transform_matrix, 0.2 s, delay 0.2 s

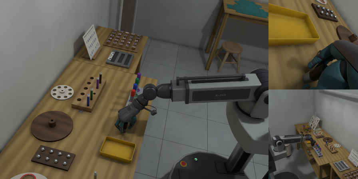R 651 66 23, 0 -1 -100, 89 46 0, 33, tips 14 24 121, 24 71 123, 6 73 123, -8 28 70, -18 31 61. Camera 711 992 1021, -6 -78 -62, -99 -3 13
matrix: -0.458 0.889 -0.002 0.651 0.889 0.458 -0.006 0.066 -0.004 -0.004 -1.000 0.023; gripper: 0.033; thumb: 0.014 0.024 0.121; index: 0.024 0.071 0.123; middle: 0.006 0.073 0.123; ring: -0.008 0.028 0.070; little: -0.018 0.031 0.061

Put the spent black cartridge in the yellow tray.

matrix: -0.458 0.889 -0.002 0.652 0.889 0.458 -0.006 0.066 -0.004 -0.004 -1.000 0.033; gripper: 0.040; thumb: 0.015 0.019 0.122; index: 0.024 0.076 0.123; middle: 0.006 0.076 0.123; ring: -0.009 0.031 0.077; little: -0.018 0.032 0.070
